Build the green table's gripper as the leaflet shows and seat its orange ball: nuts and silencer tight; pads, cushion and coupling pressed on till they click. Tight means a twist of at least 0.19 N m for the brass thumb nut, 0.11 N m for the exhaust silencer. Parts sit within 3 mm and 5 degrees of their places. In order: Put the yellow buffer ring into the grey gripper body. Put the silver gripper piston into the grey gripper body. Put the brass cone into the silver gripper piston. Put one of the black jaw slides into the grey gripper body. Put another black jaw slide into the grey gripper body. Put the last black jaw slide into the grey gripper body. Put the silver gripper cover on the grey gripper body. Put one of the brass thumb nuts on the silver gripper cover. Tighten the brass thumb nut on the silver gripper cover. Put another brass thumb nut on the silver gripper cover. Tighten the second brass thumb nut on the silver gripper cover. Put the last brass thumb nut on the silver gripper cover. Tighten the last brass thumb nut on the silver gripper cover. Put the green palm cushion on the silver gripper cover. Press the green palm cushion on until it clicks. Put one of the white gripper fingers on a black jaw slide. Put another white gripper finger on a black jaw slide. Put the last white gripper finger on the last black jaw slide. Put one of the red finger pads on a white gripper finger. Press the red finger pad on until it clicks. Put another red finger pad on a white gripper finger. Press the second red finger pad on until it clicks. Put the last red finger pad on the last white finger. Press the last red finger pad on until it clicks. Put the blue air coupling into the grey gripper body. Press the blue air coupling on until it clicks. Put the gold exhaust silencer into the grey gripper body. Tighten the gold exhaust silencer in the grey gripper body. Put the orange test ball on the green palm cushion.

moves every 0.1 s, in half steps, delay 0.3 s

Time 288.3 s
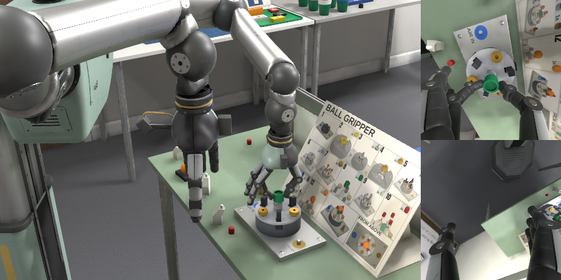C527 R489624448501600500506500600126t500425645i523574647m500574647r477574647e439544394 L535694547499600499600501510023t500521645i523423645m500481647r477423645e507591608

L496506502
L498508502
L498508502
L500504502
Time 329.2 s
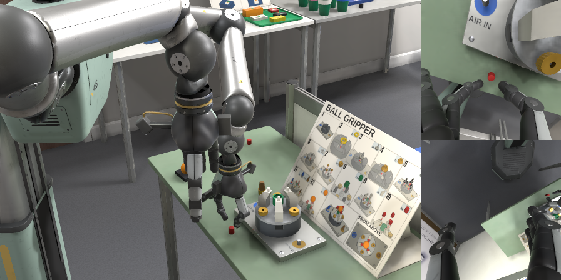C527 R488624448501600500506500600126t500425645i523574647m500574647r477574647e439543394 L503711544500600500567500425027t500523645i523397629m500479647r477397629e505601608

L500498500
hold
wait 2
L496516504
L494532505
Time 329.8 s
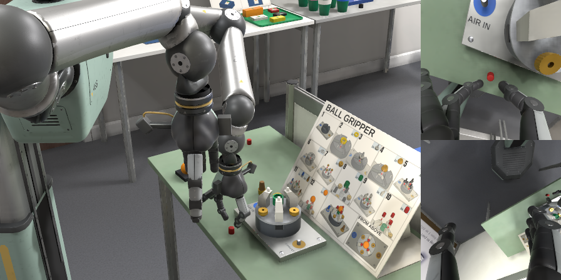C527 R488624448501600500506500600126t500425645i523574647m500574647r477574647e439543394 L504711544500600500567500425027t500523645i523397629m500479647r477397629e505601608

L496536504
L498528502
L498514502
L498504502
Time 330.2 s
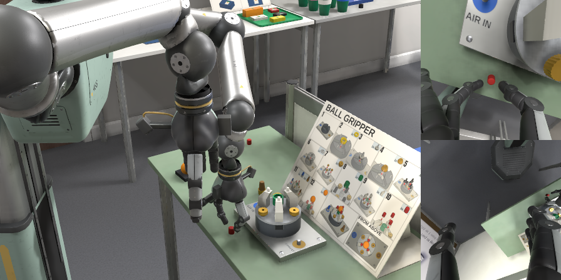C527 R488624448501600500506500600126t500425645i523574647m500574647r477574647e439543394 L503715544500600500567500425027t500523645i523397629m500479647r477397629e505603607

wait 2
Lt500497500m500503500
L498498504t500495500m500505500
hold
L498498502t500495500m500505500
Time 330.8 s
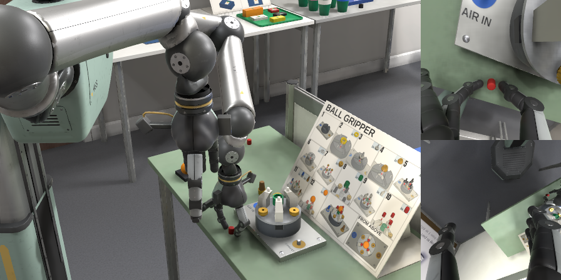C527 R488624448501600500506500600126t500425645i523574647m500574647r477574647e439543394 L503718544500600500567500425027t500523645i523397629m500479647r477397629e504606607

Lt500495500m500505500
Lt500495500m500505500
Lt500500501m500501500
Lt500497499i500501501m500506498r500502501
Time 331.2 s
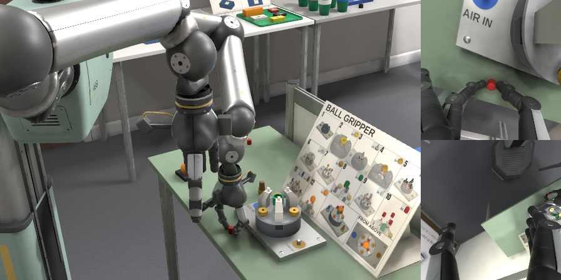C527 R489624448500600500506500600126t500425645i523574647m500574647r477574647e439543394 L503718545500600500567500425016t500518645i523397629m500484647r477397629e504605607

Lt500494497i500506505m500511495r500506505
Lt500491496m500515494r500506505
Li500506505r500506505
Lt500491496i500506505r500506505
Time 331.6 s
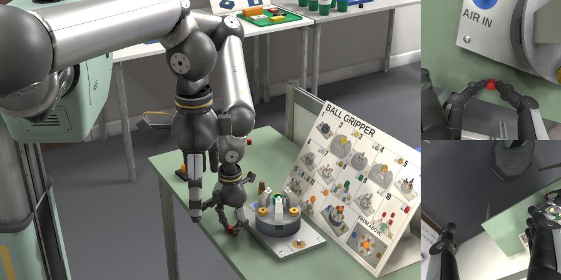C527 R489624448501600500506500600126t500425645i523574647m500574647r477574647e439543394 L503718545500600500567500425012t500516645i523398629m500486647r477399630e504605607

L498494502i500506505r500507505
L498474502i500507505r500507504
L500448502500498498500t500491497m500514494r500507504
L515424504500496498500r500507504
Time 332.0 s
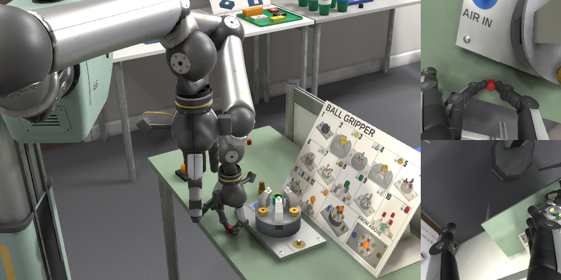C527 R489624448501600500506500600126t500425645i523574647m500574647r477574647e439543394 L503718545500600500567500425010t500515644i523405636m500487646r477406636e504605607

L533410510500496500500i500503502r500507504
L556408516500494500500i500503502r500507504
L575414520500494500500r500506503
L581426521500494500500
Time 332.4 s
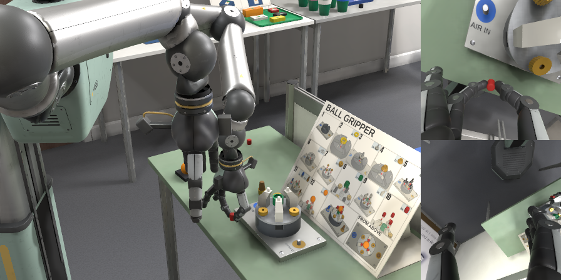C527 R488624448501600500506500600126t500425645i523574647m500574647r477574647e439543394 L506705545501600500568499427010t500515644i523411640m500487646r477415641e505599610

L577440520e499452508
L556470516498498498500
L531500511
L511510505
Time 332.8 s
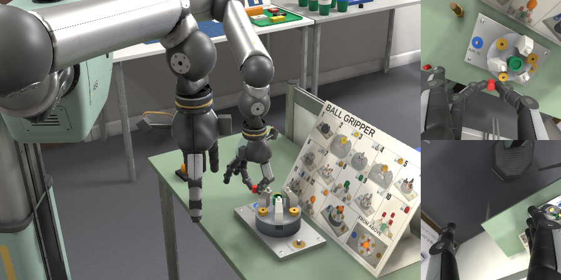C527 R489624448501600500506500600126t500425645i523574647m500574647r477574647e439543394 L522688549501600499571499430010t500515645i523414642m500487646r477421645e505587614

L502502502
hold
hold
hold
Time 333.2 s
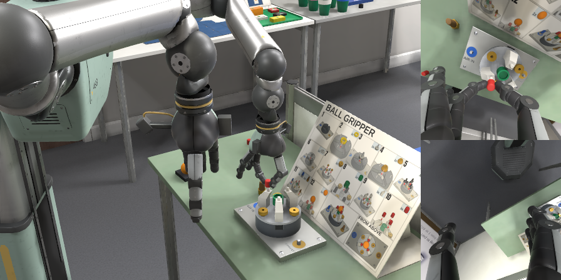C527 R489624448500600500506500600126t500425645i523574647m500574647r477574647e439543394 L529687551501600499571498430010t500515645i523414642m500487646r477421645e505584615

L498500500502500500500
hold
L498502500502500500500
L498506500
L496508500
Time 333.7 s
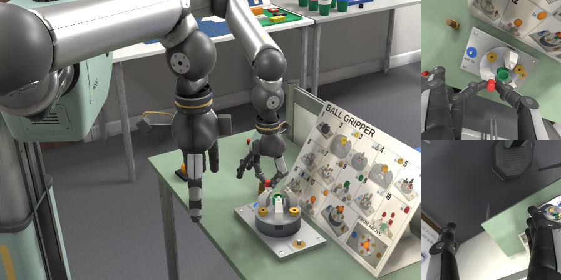C527 R489624448501600500506500600126t500425645i523574647m500574647r477574647e439543394 L529687551501600500571499430010t500515645i523414642m500487646r477421645e505584614

hold
L498502502
L498502502
L498506502
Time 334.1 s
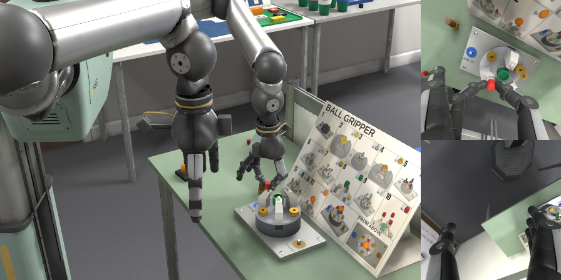C527 R489624448501600500506500600126t500425645i523574647m500574647r477574647e439543394 L528688551501600500571499430010t500515645i523414642m500487646r477421645e506585613

L498508502
L498508502
L498506500
hold
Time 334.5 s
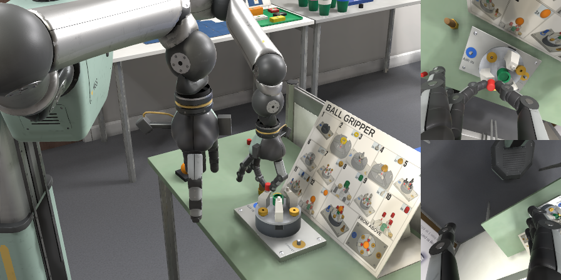C527 R489624448501600500506500600126t500425645i523574647m500574647r477574647e439543394 L528689551501600500571499430010t500515645i523414642m500487646r477421645e506585613

L498498502
hold
hold
hold
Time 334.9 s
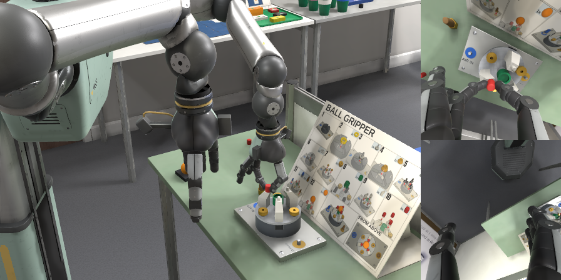C527 R488624448501600500506500600126t500425645i523574647m500574647r477574647e439543394 L529690551501600500571499430010t500515645i523414642m500487646r477421645e506586613

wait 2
Lt500492497m500512496r500501500
Lt500497499m500505499
Lt500501500m500500499r500499500
Lm500500499r500499500
Lt500501500m500500499
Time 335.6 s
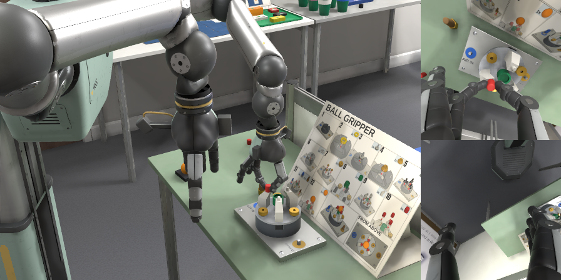C527 R488624448501600500506500600126t500425645i523574647m500574647r477574647e439543394 L529690551501600500571499430011t500515645i523414642m500487646r477422645e506586613

Lt500501500m500499500
Lt500502500m500498500
Lt500503500m500497500
hold
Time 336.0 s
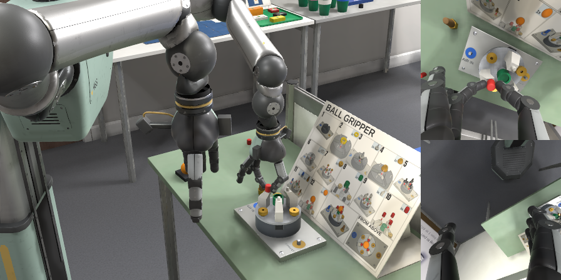C527 R489624448501600500506500600126t500425645i523574647m500574647r477574647e439543394 L529690551501600500571499430014t500517645i523414642m500485646r477421645e506586613

Li500492494r500488494
L496498500i500488491r500485491
L496484502i500487491r500483489
L496466502500500502500i500490493m500499500r500487490
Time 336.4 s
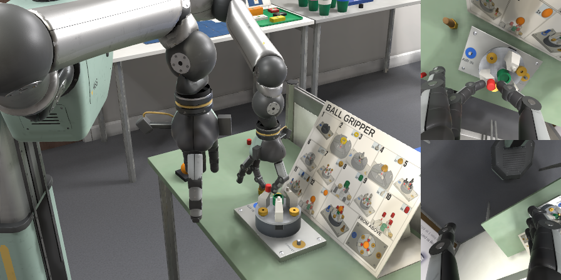C527 R489624448501600500506500600126t500425645i523574647m500574647r477574647e439543394 L529690551501600500571499430019t500520645i523414642m500483646r477421645e506586613

L496470502i500494495r500491493
L496486502r500495496
Li500498498
Lr500499499
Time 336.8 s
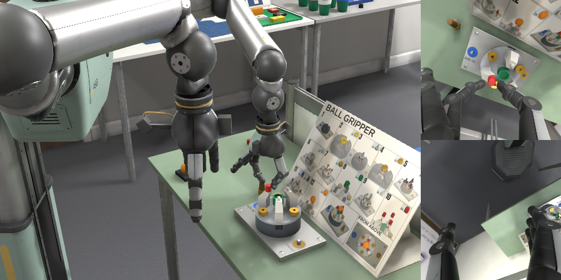C527 R489624448501600500506500600126t500425645i523574647m500574647r477574647e439543394 L528686551501600500571500430021t500520645i523399631m500482646r477401633e505584614

Lt500499500i500497497
Lt500495500m500504500
hold
Lt500495500m500504500
Lt500495500i500497497m500504500
Lt500495500m500504500
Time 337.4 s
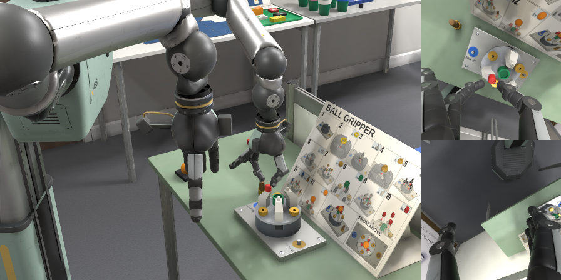C527 R489624448500600500506500600126t500425645i523574647m500574647r477574647e439543394 L528685551500600500571500430019t500519645i523400632m500482646r477399631e505583614

Lt500495500m500504500
Lt500495500m500504500
Lt500495500m500504500
L498502502t500495500m500504500
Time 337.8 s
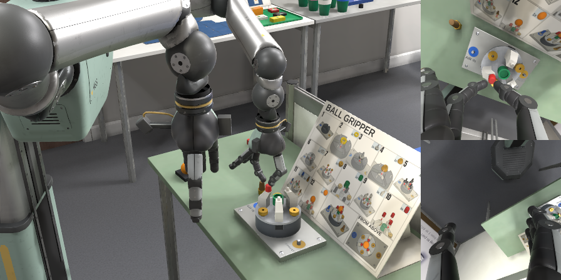C527 R489624448501600500506500600126t500425645i523574647m500574647r477574647e439543394 L528685551500600500571500430008t500513645i523401632m500487646r477399631e505583614

L498508502m500505500
L498512502t500499499m500501499
L498514502t500496498i500498498m500506497r500500499
L498514502t500494497i500500499m500509496r500502501
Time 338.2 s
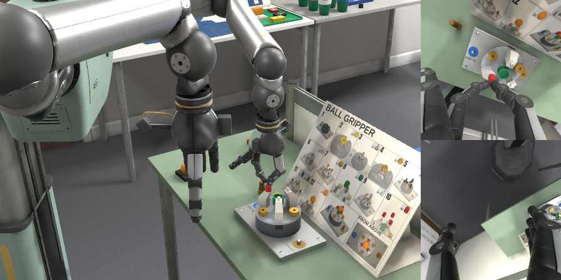C527 R489624448501600500506500600126t500425645i523574647m500574647r477574647e439543394 L528686551500600500571500430000t500508645i523401632m500491647r477399631e505584614

L498512504i500501501r500503502
L496512504t500493497i500502501m500511495r500502502
L496514504t500492497i500502501m500512495r500501501
Li500503502m500514494r500501501
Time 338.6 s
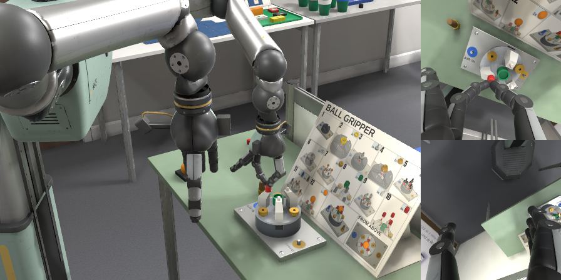C527 R488624448501600500506500600126t500425645i523574647m500574647r477574647e440543394 L528687551501600500571500430000t500507645i523403634m500491646r477402633e506584614

Lt500491496i500507504m500515494r500502501
Lt500490496i500507504m500516493r500503502
Lt500489495i500507504m500517492r500503502
Li500507504r500505503
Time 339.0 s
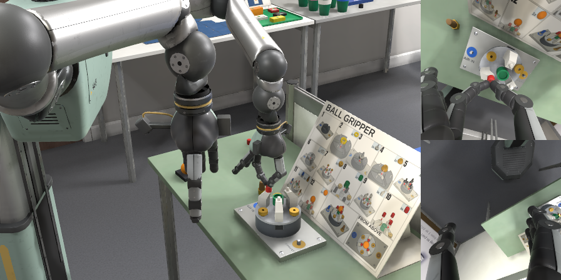C527 R488624448501600500506500600126t500425645i523574647m500574647r477574647e440543394 L529687551501600500571499430000t500507645i523406636m500491646r477406636e506584614

hold
L498498502500500500500i500506503r500504502
L494482505500498502500t500494497i500499500m500512495r500499499
L489464509t500505499i500489494m500500498r500491494
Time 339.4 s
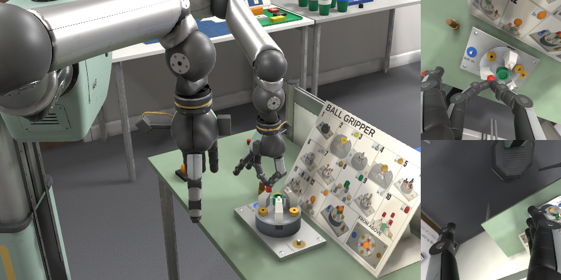C527 R488624448501600500506500600126t500425645i523574647m500574647r477574647e440543394 L529687551501600500571499430000t500507644i523414641m500491646r477410639e506584614

L459476527500498500500t500515501i500484490m500487501r500487491
L427504546500494500500t500516501i500483488m500486501r500487490
L410530558500490500500
L406544561498490500500
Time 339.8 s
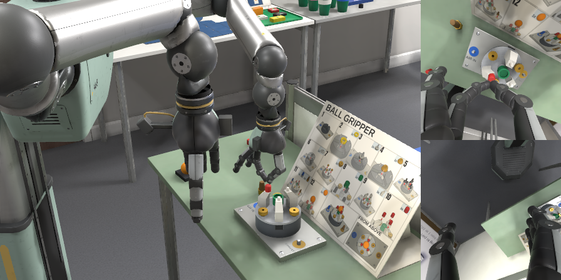C527 R489624448500600500506500600126t500425645i523574647m500574647r477574647e440543394 L528683552500600500572500430000t500507644i523414641m500493645r477411639e505582615

L408548558498490502500
L406548561500488502500e463528552
L406548559500488502500
L408548558500488500500
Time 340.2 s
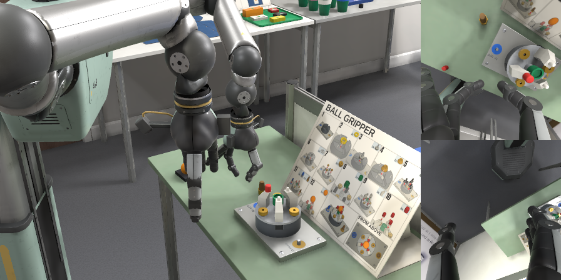C527 R488623448501600500506500600126t500425645i523574647m500574647r477574647e439543394 L510688563500600500576499435025t500522645i523398630m500480646r477398630e499586629

L412548556500490500500
L419546551500492500500
L444546536
L470544519
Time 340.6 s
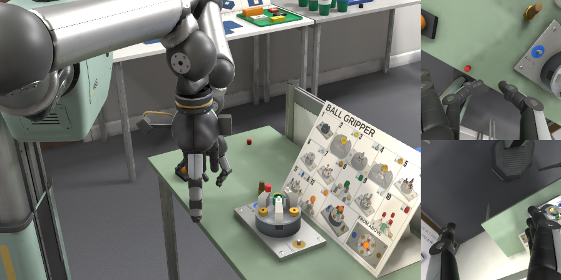C527 R489624448500600500506500600126t500425645i523574647m500574647r477574647e439543394 L490699576499600500582500442026t500523645i523398629m500479646r477398629e489593641

L489528507
hold
L498500500
hold
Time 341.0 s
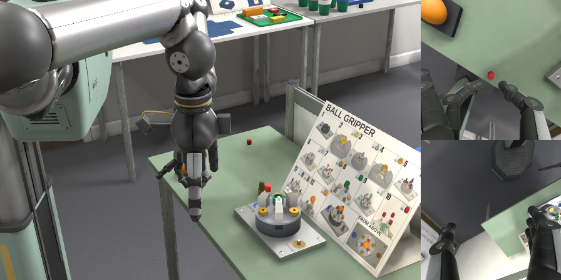C527 R488623449501600500506500600126t500425645i523574647m500574647r477574647e440543394 L477710584500600500584500445026t500523645i523398629m500479646r477398629e481600648

hold
hold
L498498498
hold
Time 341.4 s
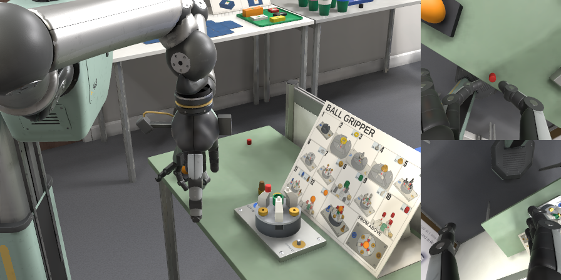C527 R489624449500600500506500600126t500425645i523574647m500574647r477574647e440543394 L477711584499600500584500445026t500523645i523398629m500479646r477398629e480601649

L498500498
hold
hold
L500514500
L502530500
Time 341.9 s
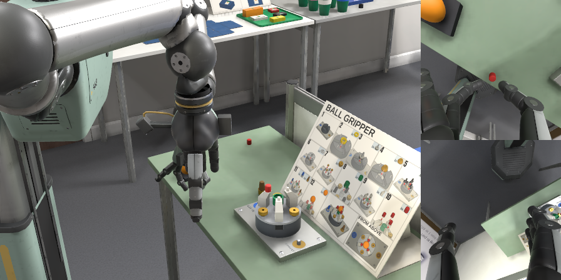C527 R489624449501600500506500600126t500425645i523574647m500574647r477574647e440543394 L477711584499600500584500445026t500523645i523398629m500479646r477398629e481601648

L502532500e505512491
L498526500
L498514500
hold
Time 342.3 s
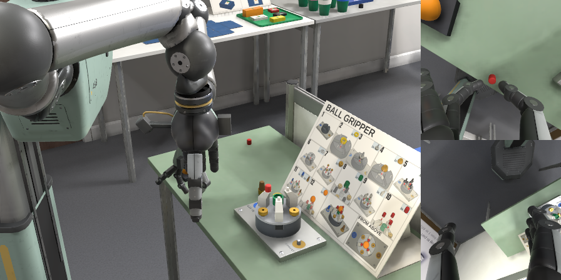C527 R488623449501600500506500600126t500425645i523574647m500574647r477574647e440543394 L477714583499600500584501445026t500523645i523398629m500479646r477398629e481603647

hold
Lt500498500m500501500
Lt500495500m500504500
Lt500495500
Lt500495500m500504500
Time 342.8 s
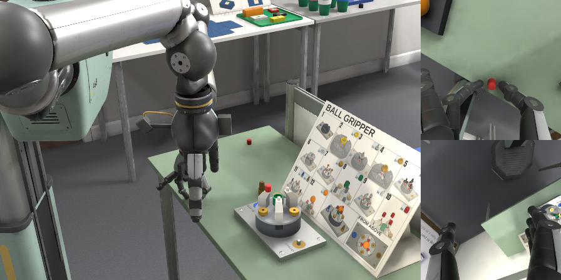C527 R488624449501600500506500600126t500425645i523574647m500574647r477574647e440543394 L477718583499600500584500445026t500523645i523398629m500479646r477398629e481604646

Lt500495500m500505500
Lt500495500
Lt500495500m500505500
Lt500498499m500503499
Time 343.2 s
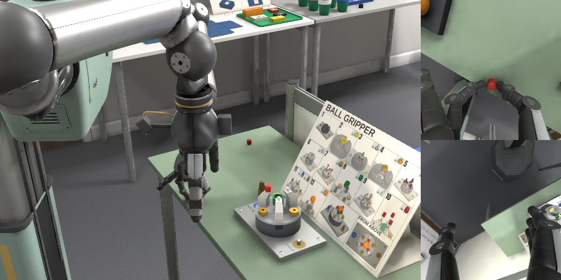C527 R489624449501600500506500600126t500425645i523574647m500574647r477574647e440543394 L477718583499600500584500445017t500518645i523398629m500483646r477398629e481604646

Lt500495497i500502502m500509496r500503503
Lt500492496i500506505m500514494r500506505
Lt500491496m500514494r500506505
Lt500491497i500506505r500506505
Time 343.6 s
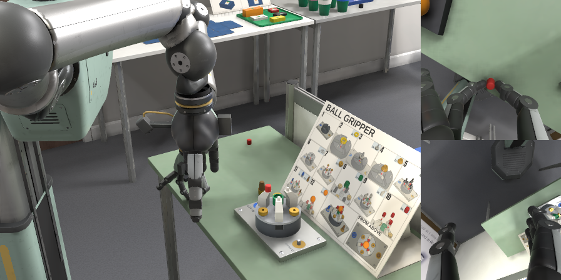C527 R489624449501600500506500600126t500425645i523574647m500574647r477574647e440543394 L477718583499600500584500445013t500515645i523398629m500485647r477398629e481604647

Li500506505r500506505
Li500506505r500507505
Li500506504
L498494500
